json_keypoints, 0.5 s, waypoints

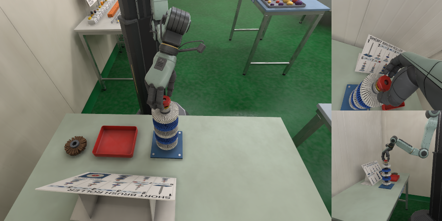R 491 -261 336, -1 0 -100, 38 -93 -1, 55, tips 19 18 149, 31 92 150, 8 94 150, -13 49 74. Base. Camera 867 -500 783, -55 36 -75, 58 81 -4
{"arm": {"points": [492.3, -261.5, 456.0, 476.7, -226.4, 336.2, 505.3, -296.2, 335.8], "thumb": [19.2, 18.5, 148.6], "index": [31.1, 92.2, 149.7], "middle": [8.0, 93.8, 149.7], "ring": [-13.4, 49.0, 73.6]}, "base": [0.0, 0.0, 0.000]}

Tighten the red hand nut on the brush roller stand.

{"arm": {"points": [491.8, -261.2, 455.6, 458.3, -244.1, 335.7, 525.2, -278.2, 335.6], "thumb": [19.3, 18.6, 148.5], "index": [31.1, 92.1, 149.7], "middle": [8.0, 93.3, 149.7], "ring": [-13.6, 48.2, 79.7]}}
